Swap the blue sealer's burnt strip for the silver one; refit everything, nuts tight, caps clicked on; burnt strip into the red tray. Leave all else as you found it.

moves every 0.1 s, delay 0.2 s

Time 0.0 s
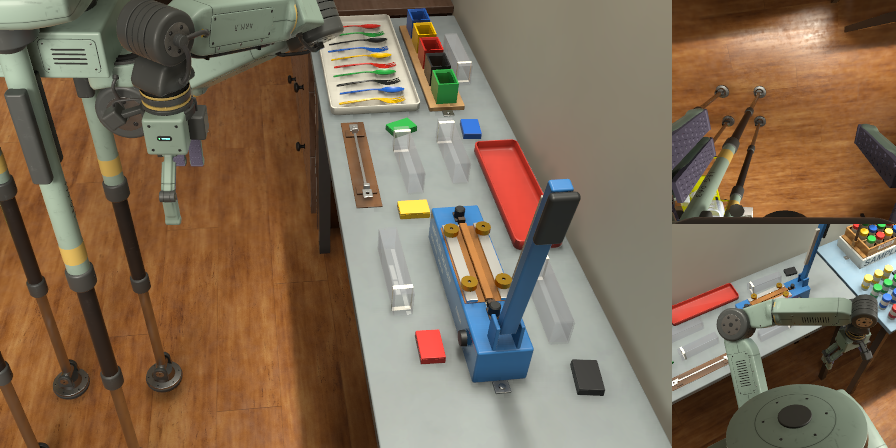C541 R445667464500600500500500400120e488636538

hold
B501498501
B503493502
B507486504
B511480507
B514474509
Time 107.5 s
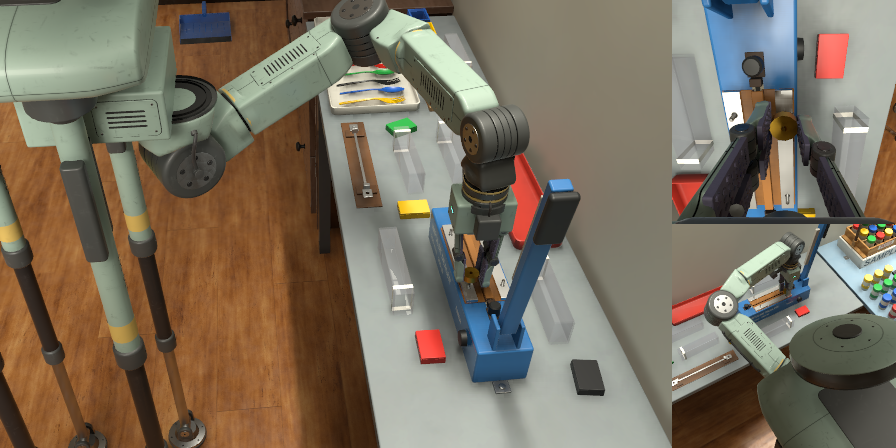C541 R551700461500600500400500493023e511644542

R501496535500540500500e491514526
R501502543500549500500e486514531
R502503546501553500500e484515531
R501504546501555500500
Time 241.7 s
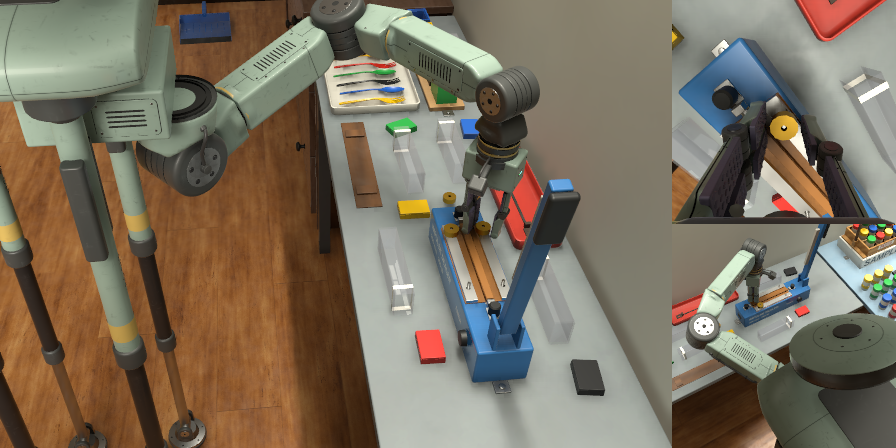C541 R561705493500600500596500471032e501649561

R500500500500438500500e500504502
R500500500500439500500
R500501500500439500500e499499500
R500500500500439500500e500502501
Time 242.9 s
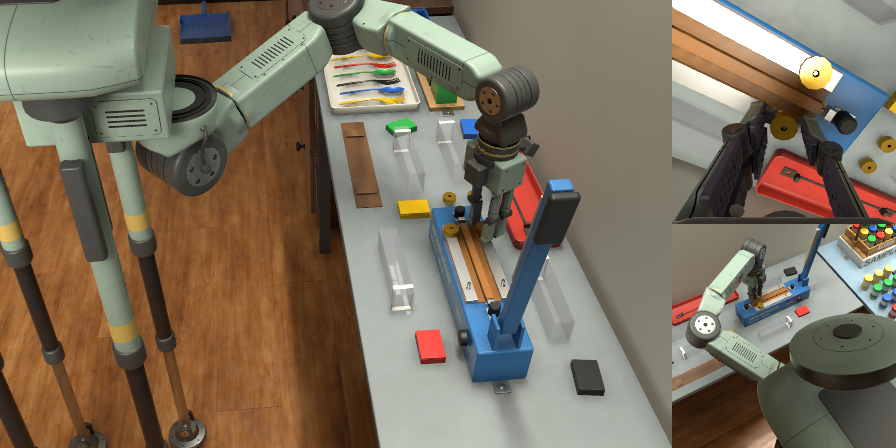C541 R561705493500600500436500577032e501649561

hold
hold
hold
hold
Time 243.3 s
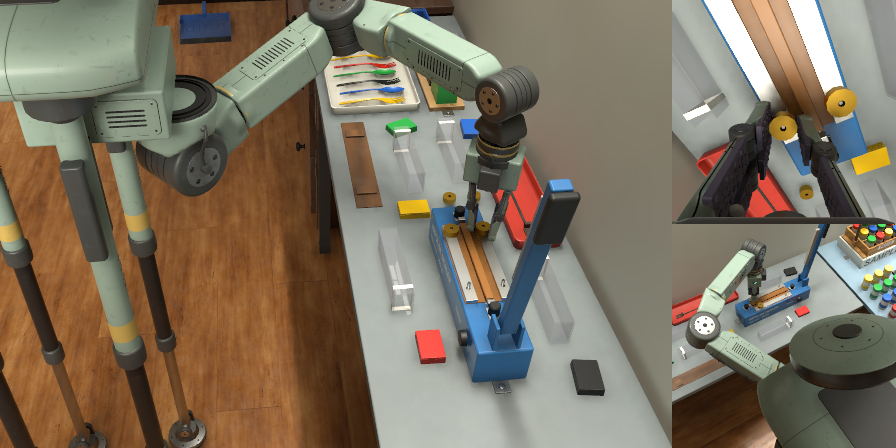C541 R561705493500600500405500533024e501649561

R501500500500504500500
R501500500500521500500
R501500500500541500500e504514502
R501500500500554500500
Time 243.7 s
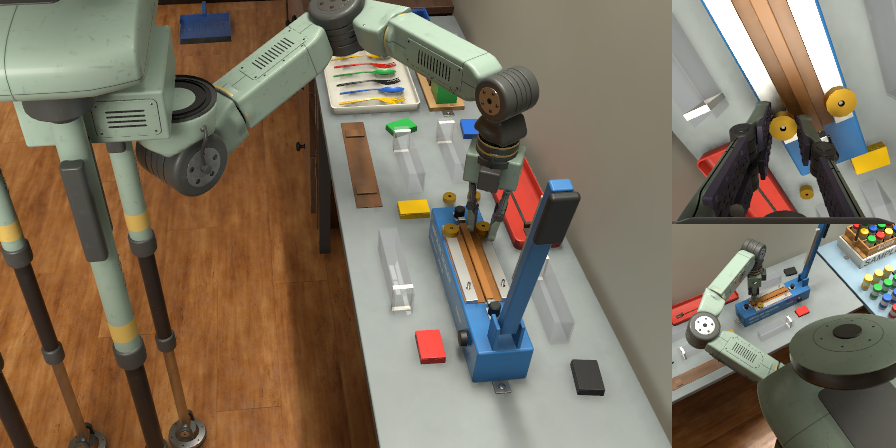C541 R561705493500600500407500538023e501650561

R501500500500560500500
R501500500500561500500
R500500500500563500500
R500500499500561500500
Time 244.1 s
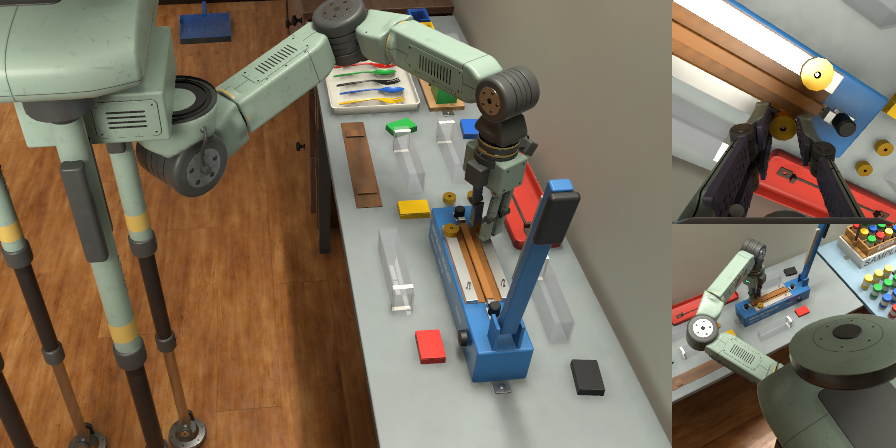C541 R561705494500600500450500587023e503655562

R500500499500562500500
R500500499500561500500e500499500
R500500500500562500500
R500500500500561500500
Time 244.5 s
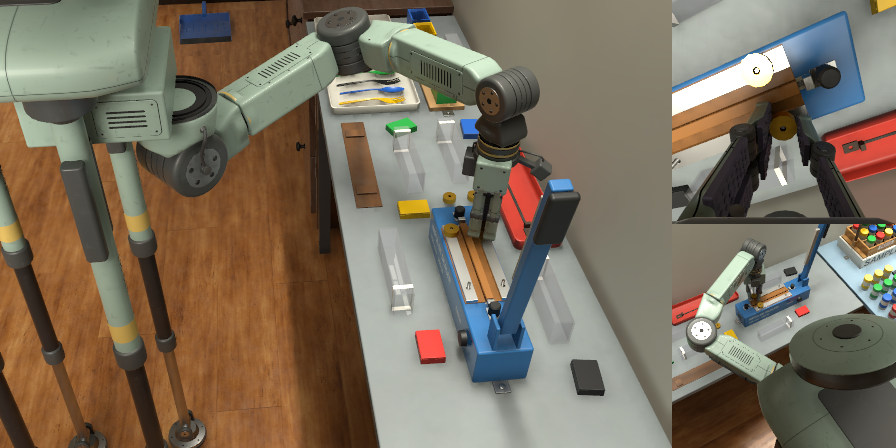C541 R561706494500600500538500593023e504660562

R500500500500562500500e499498500
R499500500500561500500
R499500500500560500500
R499500500500561500500e500502501
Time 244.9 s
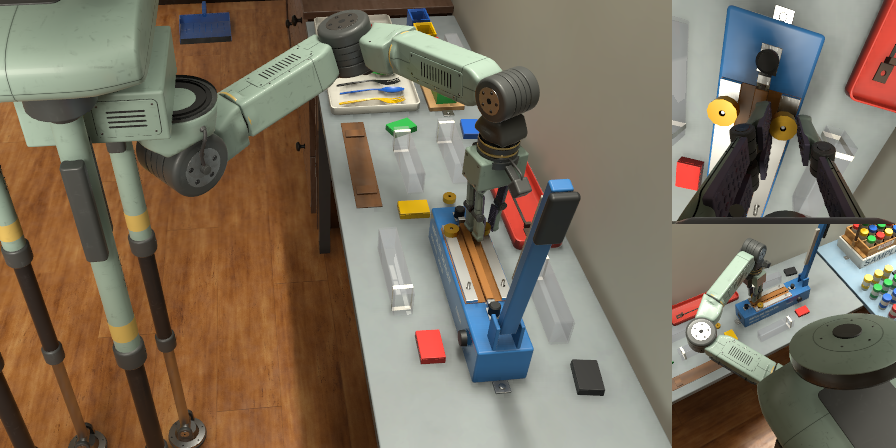C541 R561706493500600500599500517023e504660562

R499500500500561500500e498493500
R499500500500561500500
R499500501500560500500
R500500501500561500500e499497500
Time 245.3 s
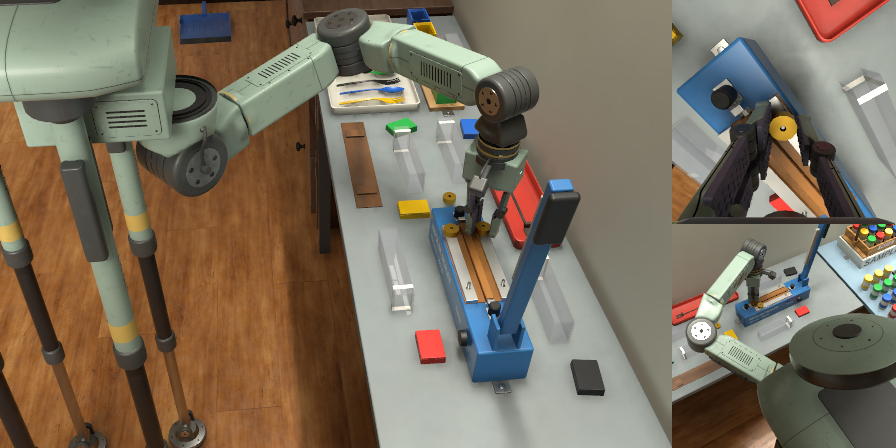C541 R561706493500600500574500433023e504660562

R500500501500560500500
R500500501500557500500
R500500501501551500500
R501500500501532500500
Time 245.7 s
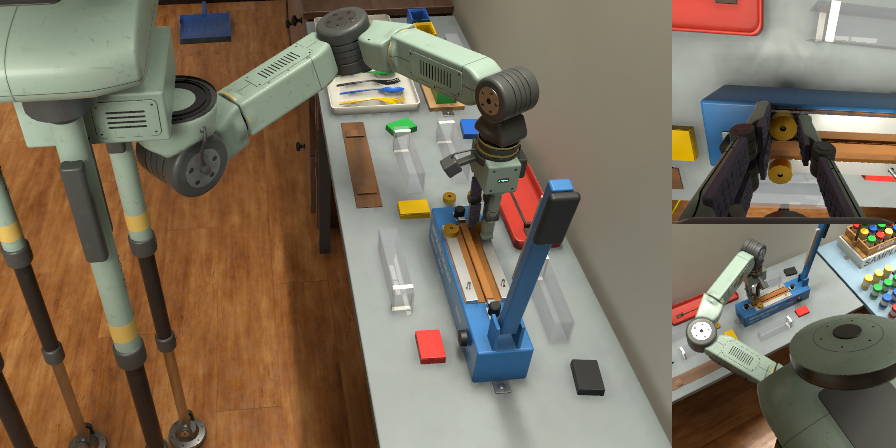C541 R561706493500600499506499400024e504660562

R501500500500512499500
R501500500500503499500
hold
R501500500500501500510
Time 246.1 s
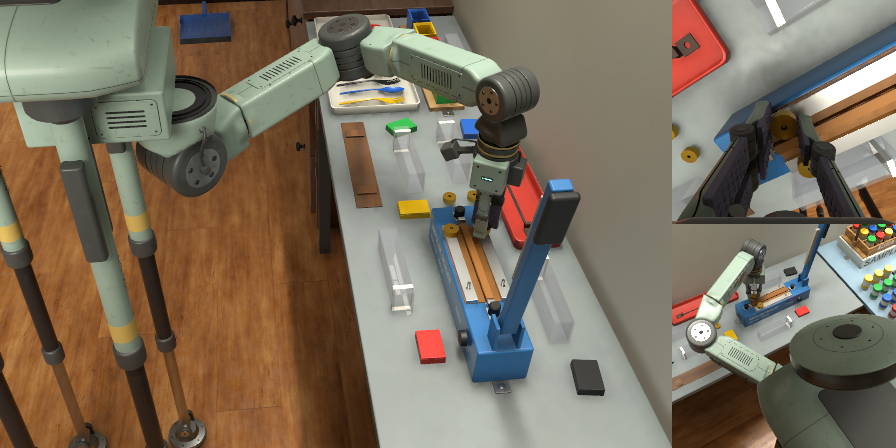C541 R561706493500600500460500409023e505663562

hold
hold
hold
hold
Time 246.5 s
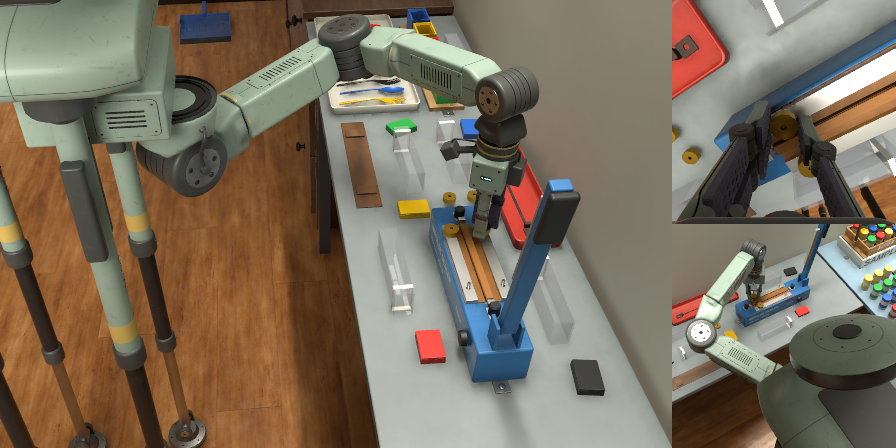C541 R560706493500600500459500409026e505663562

hold
R500494500
R500487501500499500500
R500479503500495500500
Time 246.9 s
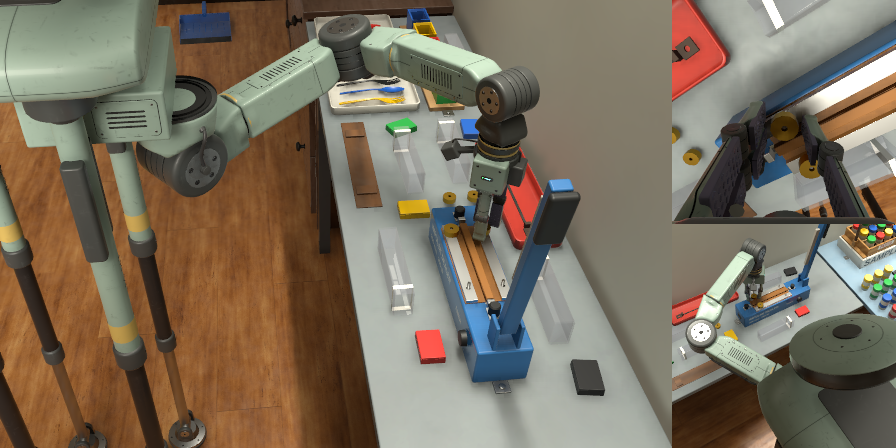C541 R561706493500600500459500409033e505663562

R501477508500488500500
R502485520500474500500
R503495531500460500500
R503503537500450500500
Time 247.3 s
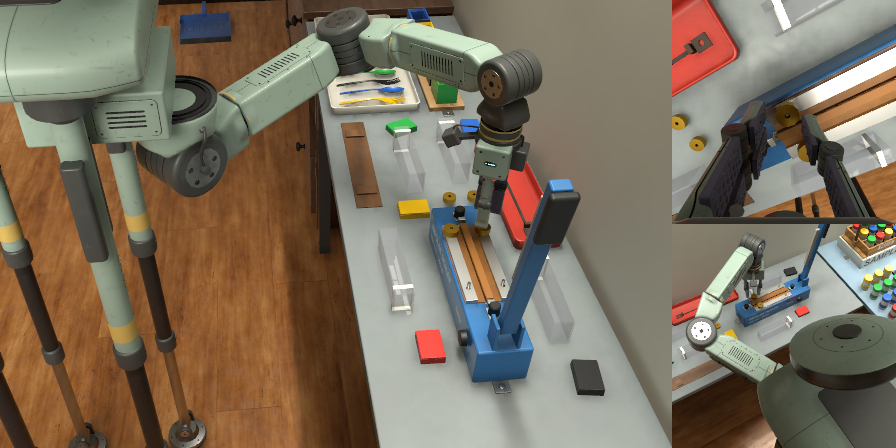C541 R561697496500600500471500404033e502657563

R504505540500446500500e479490517
R505506542500444500500
R504506542500444500500
R504507541500445500500
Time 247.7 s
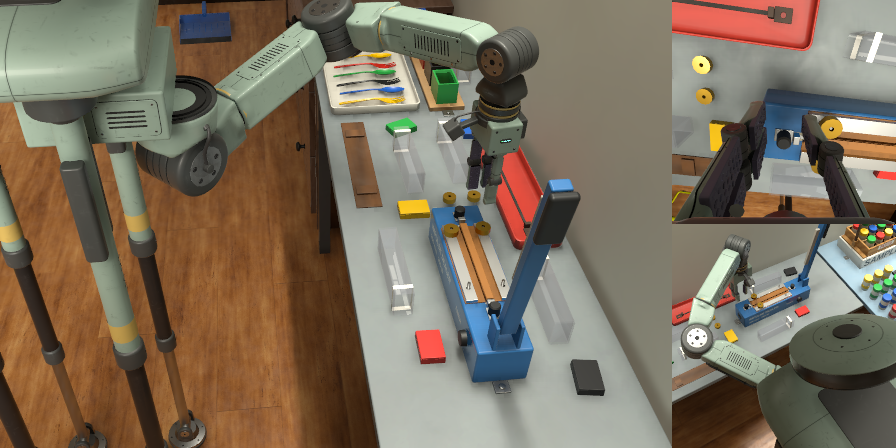C541 R563698512500600500543500410033e494654570

R504508541500444500500
R504515539500447500500
R504523535501452500500
R503532525501466500500
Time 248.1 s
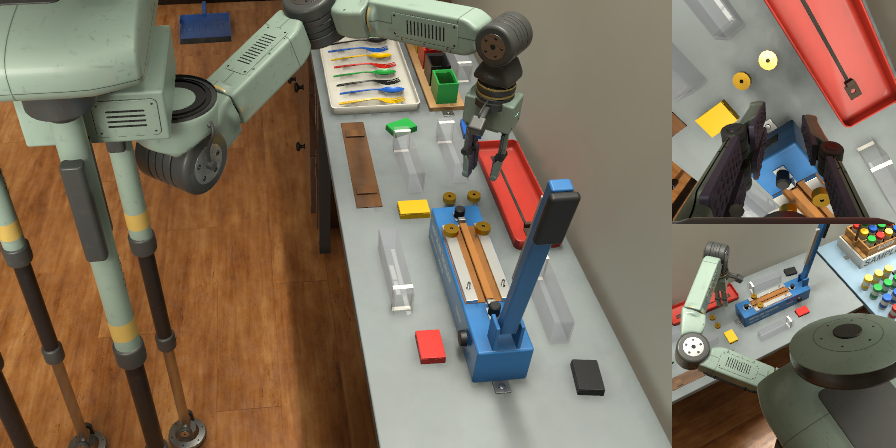C541 R565701530500600500595500469033e486653575

R501535513500482500500
R500530505
R500518501
R500508499
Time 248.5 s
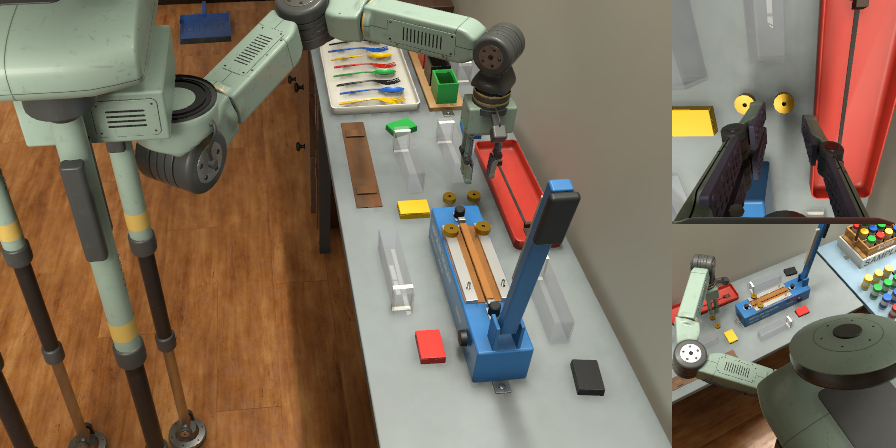C541 R566713539500600500599500511033e484656578

hold
R500500500
R500500500
R500501500
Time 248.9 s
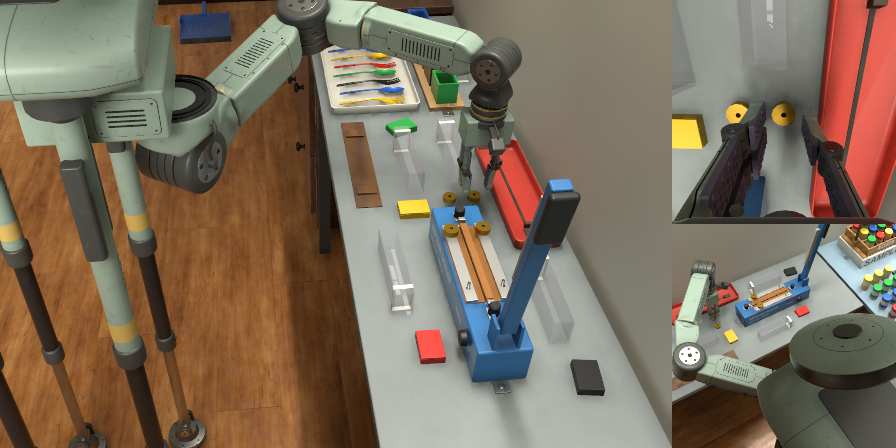C541 R566718539500600500599500511033e484658578

R500504500
R500508500
R500511500
R500512500
R500511500
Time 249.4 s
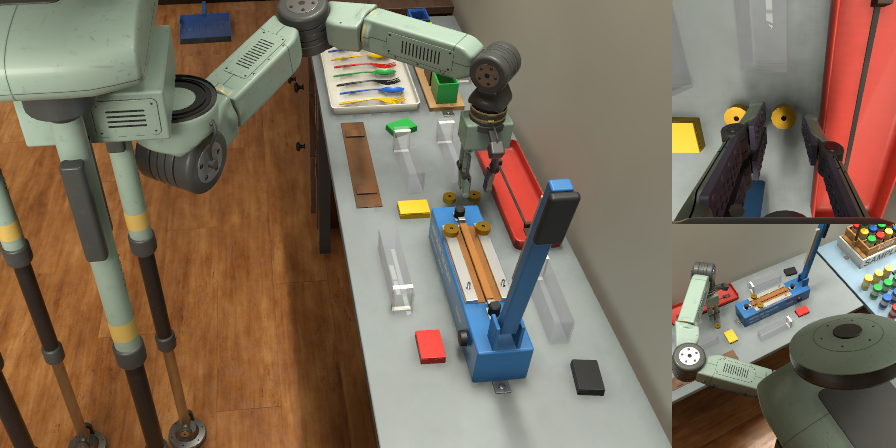C541 R566721539500600500599500511033e485660579

R500509500
R500505500
hold
R500500500
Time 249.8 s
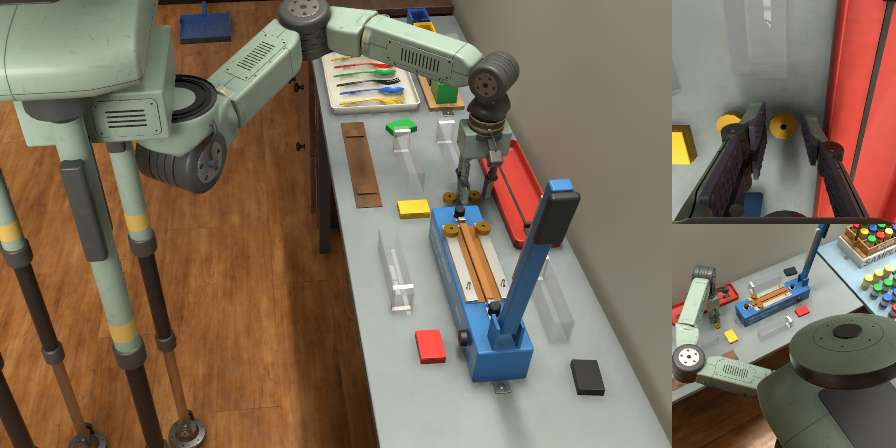C541 R566725539500600500599500511033e485662579

R500500500500499500481
hold
R500500500500500500500
hold
hold
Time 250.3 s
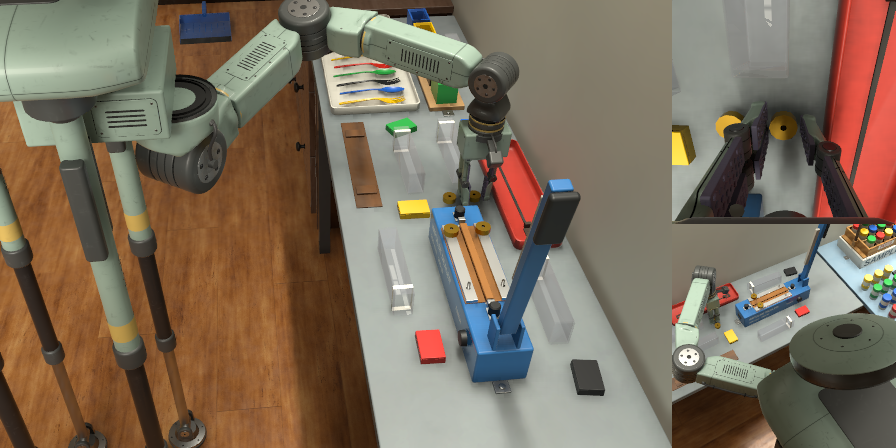C541 R566725539500600500599500512027e485662579

hold
hold
hold
hold
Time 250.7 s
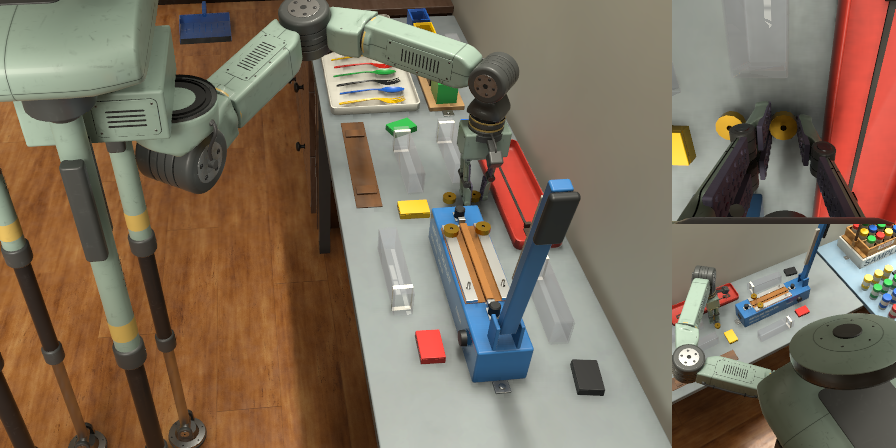C541 R566725539500600500599500512023e485662579

hold
R500494500
R500485500
R500472500
R500464499500499500500
R500458494500493500500
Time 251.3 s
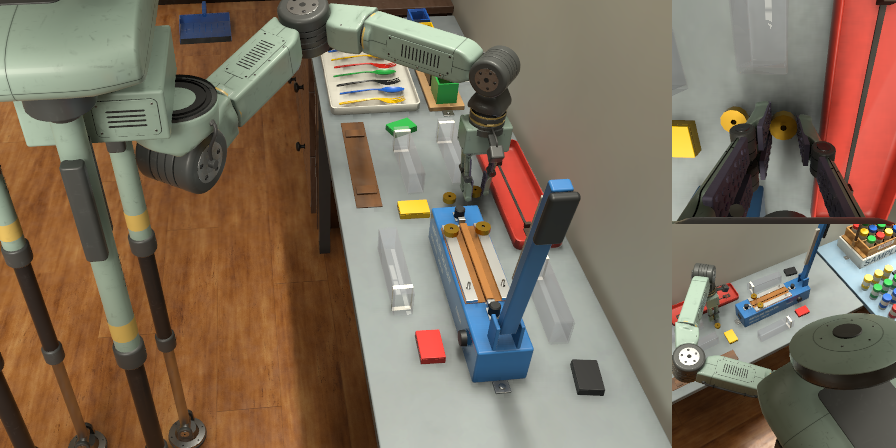C541 R566719539500600500599500512023e484659578

R500459487500484500500
R500468473500468500500
R500479460500453500500
R499489454500445500500
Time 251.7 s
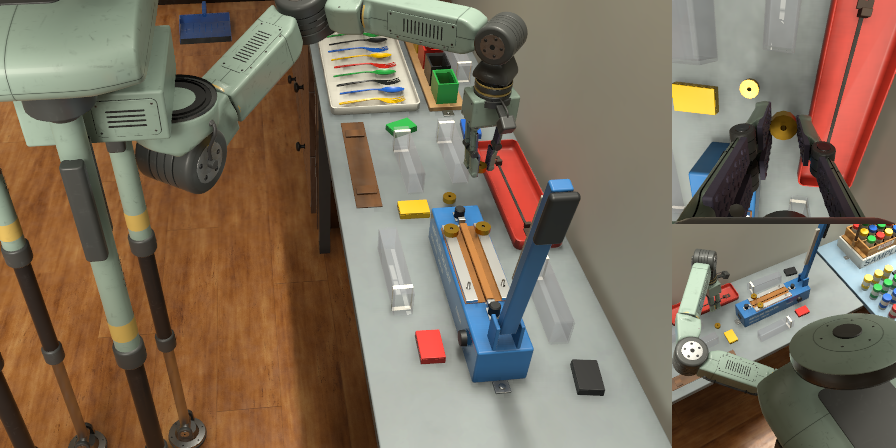C541 R566704535500600500596500528023e485652576

R499494453500443500500
R499496454500444500500e516488479
R500496456499446500500e518499483
R499496456499446500500e519501482
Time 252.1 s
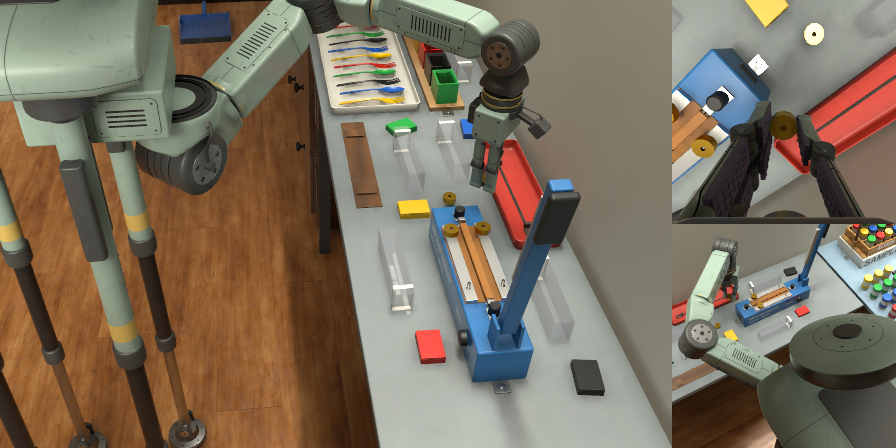C541 R565699513500600501538499592023e492641565

R499496455500445500500e521502480
R499496454500445500500e522504479
R500496456499447500500e521505479
R499496455499445500500e522508477
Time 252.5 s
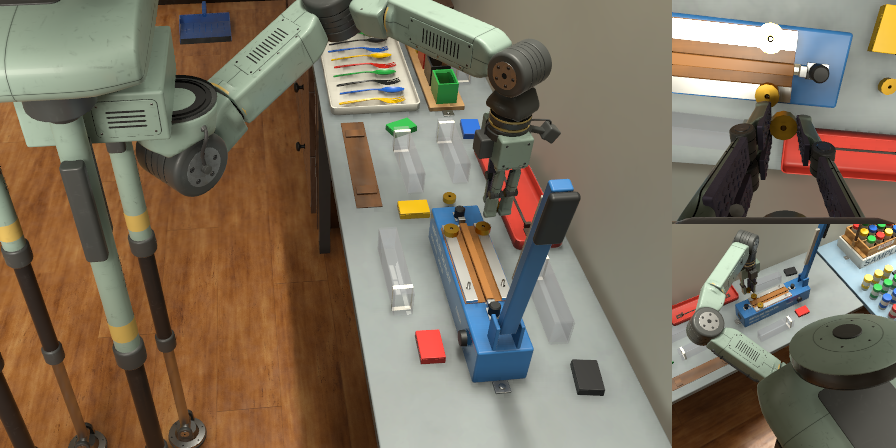C541 R565697494500600500461499592023e500642557

R499496456500446500500e520504474
R499496455500446500500e520503471
R500497456500447500500e516497470
R500503463500454499500e511495474
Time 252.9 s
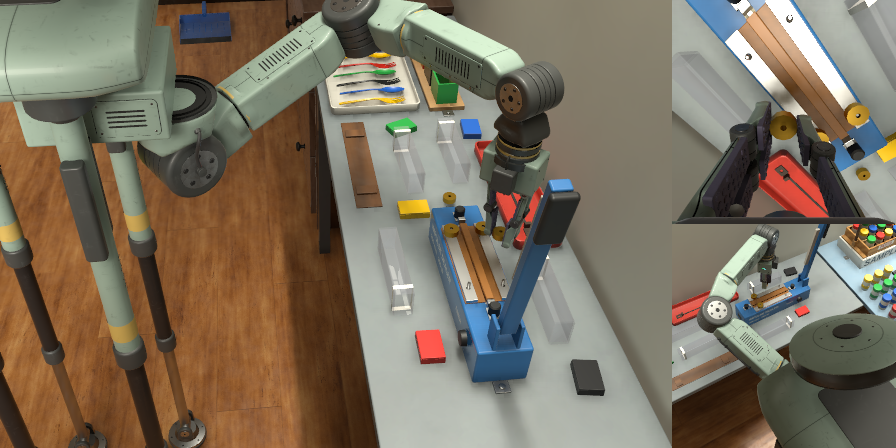C541 R564696477499600500411500546023e507643549

R499511474500467499500
R499515486499481500500
R500514494499492500500
R500509499
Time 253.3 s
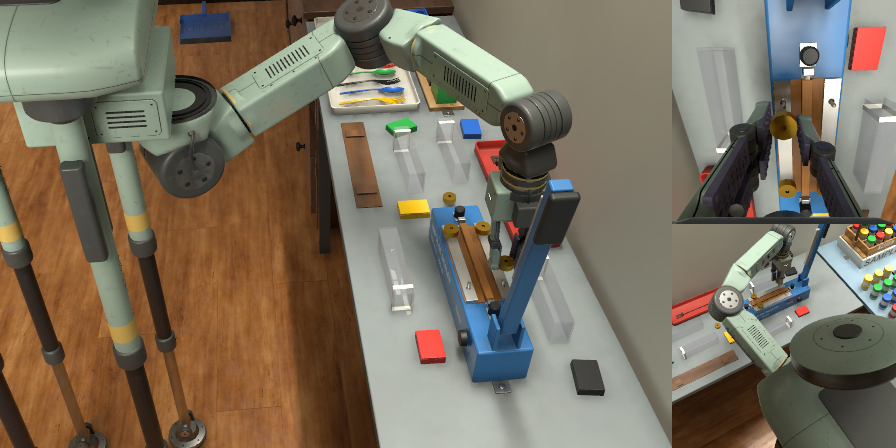C541 R564698463500600500401500489023e512642538

R500503500500500500500
hold
hold
R500501500
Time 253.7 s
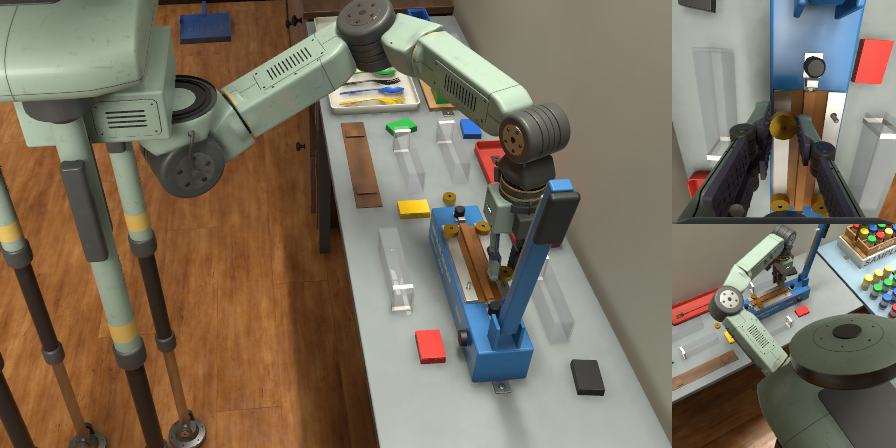C541 R564701462500600500401500485023e513643537

R500504500
R500507500
R500508501
R500508501
R500506500
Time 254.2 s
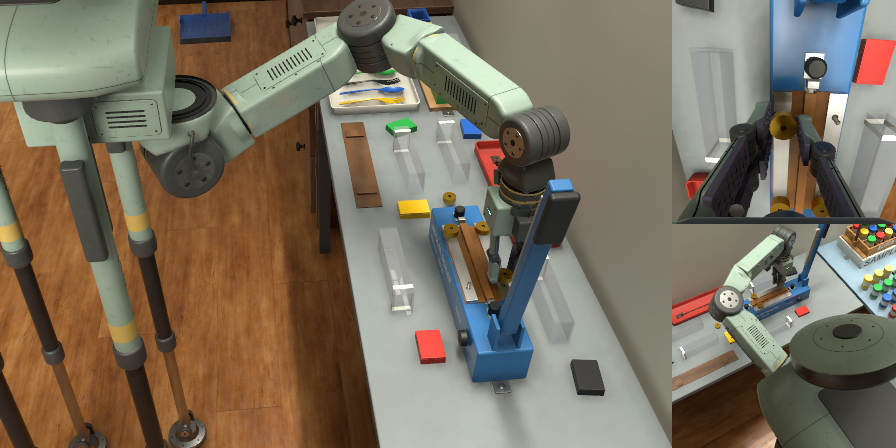C541 R564703462500600500401500486023e513644537

hold
hold
R500501500500516500500
R500501500500534500500
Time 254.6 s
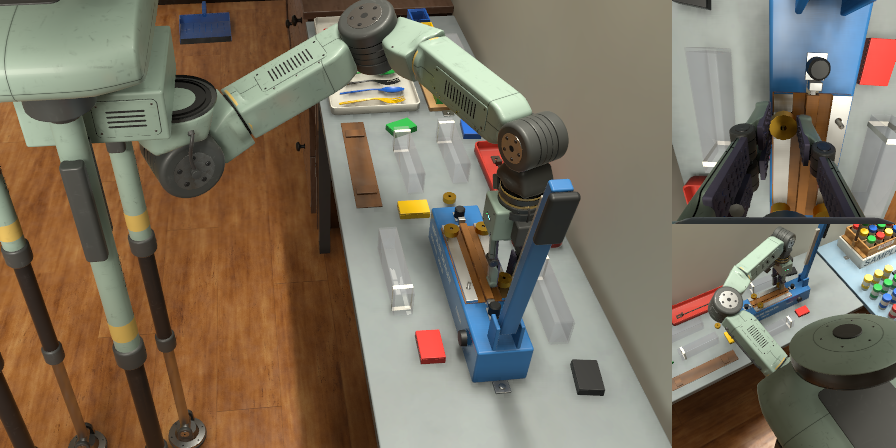C541 R564705463500600500401500486023e514645538

R500501500500548500500
R500501500500555500500
R500501500500559500500
R500501500500559500500
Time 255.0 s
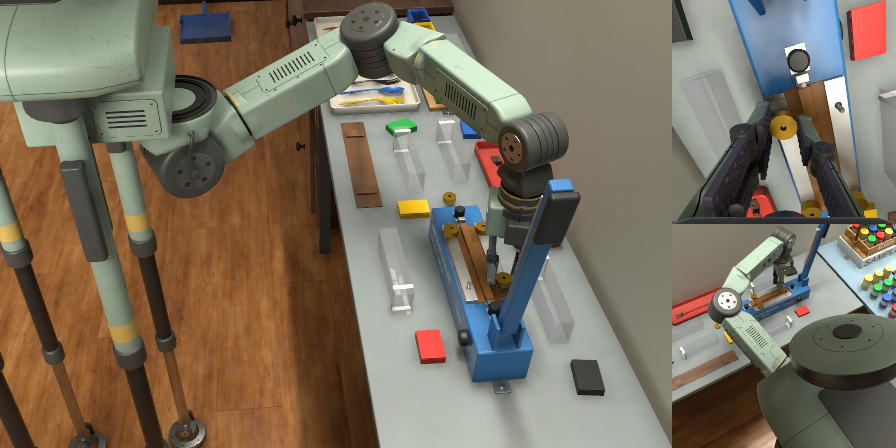C541 R564705463500600500404500526023e515648538

R500501500500559500500
R500501500500558500500
R500501500500558500500
R500501500500558500500
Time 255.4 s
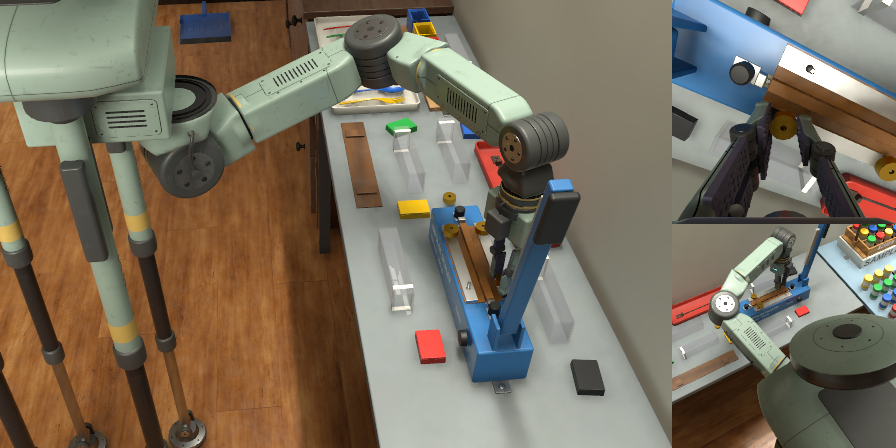C541 R564705463500600500467500594023e517654539

R500501500500558500500
R500501500500559500500e504514500
R500501500500558500500
R499501500500559500500
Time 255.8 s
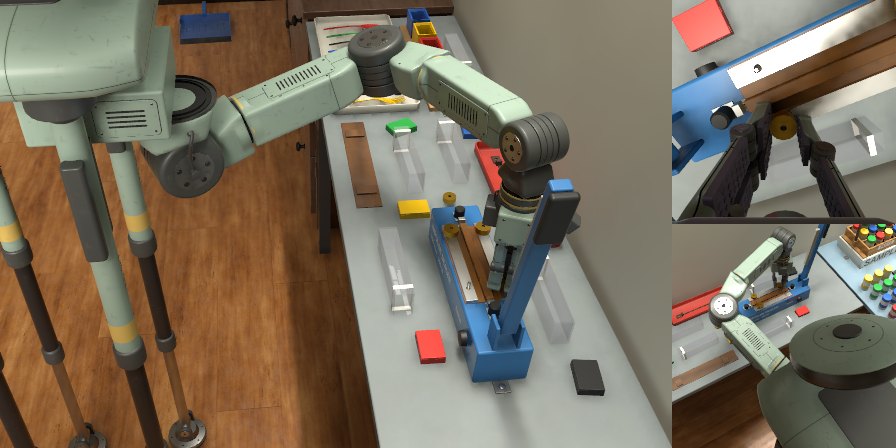C541 R564705463500600500539500592023e518657539

R499501500500560500500e500503501
R499501500500559500500e498495501
R500501500500558500500
R500501500500559500500
